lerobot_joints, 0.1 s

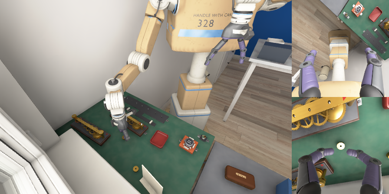R joints 25 19 28 54 -41 -85 -23, 389 -490 861, -1 1 -100, 87 50 -1, 30, tips 0 -24 130, 0 23 131. L joints 118 -14 -93 91 -79 27 -73, 283 -29 1191, 0 0 -100, 0 -100 0, 126, tips 0 75 146, 0 -74 147. Torso joints 672. Base. Camera 800 -383 1448, -77 2 -64, 5 100 -2
{"right_j1.pos": 25.2, "right_j2.pos": 19.1, "right_j3.pos": 28.1, "right_j4.pos": 54.3, "right_j5.pos": -40.6, "right_j6.pos": -84.6, "right_j7.pos": -23.0, "right_grip.pos": 24, "right_thumb_x.pos": 0.0, "right_thumb_y.pos": -23.7, "right_thumb_z.pos": 130.3, "right_index_x.pos": 0.0, "right_index_y.pos": 23.0, "right_index_z.pos": 130.6, "left_j1.pos": 117.8, "left_j2.pos": -14.3, "left_j3.pos": -93.4, "left_j4.pos": 90.8, "left_j5.pos": -78.8, "left_j6.pos": 26.5, "left_j7.pos": -73.0, "left_grip.pos": 100, "left_thumb_x.pos": 0.0, "left_thumb_y.pos": 74.6, "left_thumb_z.pos": 146.0, "left_index_x.pos": 0.0, "left_index_y.pos": -74.0, "left_index_z.pos": 146.6, "t1.pos": 671.6, "forward.pos": 0.0, "left.pos": 0.0, "turn_left.pos": 0.0}

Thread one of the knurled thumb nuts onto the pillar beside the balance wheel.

{"right_j1.pos": 24.9, "right_j2.pos": 20.1, "right_j3.pos": 25.0, "right_j4.pos": 50.9, "right_j5.pos": -38.0, "right_j6.pos": -79.8, "right_j7.pos": -23.7, "right_grip.pos": 24, "right_thumb_x.pos": 0.0, "right_thumb_y.pos": -23.6, "right_thumb_z.pos": 130.4, "right_index_x.pos": 0.0, "right_index_y.pos": 23.6, "right_index_z.pos": 130.6, "left_j1.pos": 117.8, "left_j2.pos": -14.3, "left_j3.pos": -93.4, "left_j4.pos": 90.8, "left_j5.pos": -78.8, "left_j6.pos": 26.5, "left_j7.pos": -73.0, "left_grip.pos": 100, "left_thumb_x.pos": 0.0, "left_thumb_y.pos": 74.6, "left_thumb_z.pos": 146.0, "left_index_x.pos": 0.0, "left_index_y.pos": -74.0, "left_index_z.pos": 146.6, "t1.pos": 671.6, "forward.pos": 0.0, "left.pos": 0.1, "turn_left.pos": 0.0}
